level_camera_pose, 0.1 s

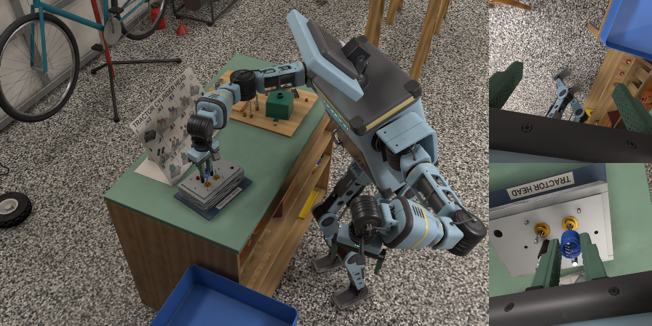R -184 1241 1220, 0 100 0, -65 0 -76, 24. L 265 1142 755, 0 100 0, -91 0 41, 110. Base. Camera 1399, -3 70 71, 100 4 0
R454810555500600500435500424024 L566785439500600500409500541110 B500500500

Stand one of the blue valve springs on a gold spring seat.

R454811555500600500435500424013
